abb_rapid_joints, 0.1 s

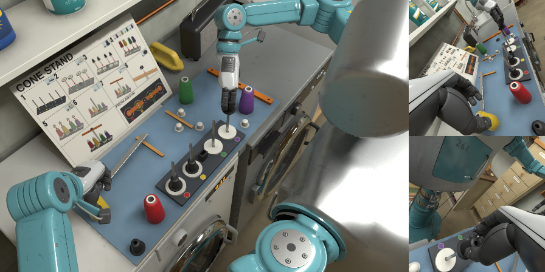R joints 92 41 -83 98 121 -80 -64, 416 -120 168, -2 -2 -100, -50 86 -1, 15, tips 15 32 125, 22 62 125, 4 62 126. L joints 89 78 -72 111 107 -67 -24, 444 312 213, 0 0 -100, -57 82 0, 35, tips 15 -22 124, 21 -72 125, 4 -72 125. Torso joints 309. Base. Camera 64 435 859, 38 -47 -79, -78 -62 0
T_ROB_R: MoveAbsJ [92.4,40.8,-82.6,98.1,120.7,-79.6,-64.4], vmax, fine, tool0;
T_ROB_R: g_MoveTo 15.4;
T_ROB_R: Set_thumb [15.2,31.8,124.7];
T_ROB_R: Set_index [21.8,62.2,125.5];
T_ROB_R: Set_middle [3.7,62.2,125.6];
T_ROB_L: MoveAbsJ [89.4,78.3,-71.6,111.2,107.0,-66.7,-23.8], vmax, fine, tool0;
T_ROB_L: g_MoveTo 35.0;
T_ROB_L: Set_thumb [14.5,-21.8,124.4];
T_ROB_L: Set_index [21.3,-71.9,125.4];
T_ROB_L: Set_middle [3.6,-71.8,125.0];
Set_torso [309.3];
Set_base [0.0,0.0,0.0];

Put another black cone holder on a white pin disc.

T_ROB_R: MoveAbsJ [89.7,38.5,-84.2,94.6,119.7,-80.3,-65.4], vmax, fine, tool0;
T_ROB_R: g_MoveTo 0.6;
T_ROB_R: Set_thumb [15.4,40.6,122.5];
T_ROB_R: Set_index [21.4,57.4,124.2];
T_ROB_R: Set_middle [4.2,58.6,124.7];
T_ROB_L: g_MoveTo 34.9;
T_ROB_L: Set_thumb [14.7,-21.5,124.5];
T_ROB_L: Set_middle [3.6,-71.1,125.0];
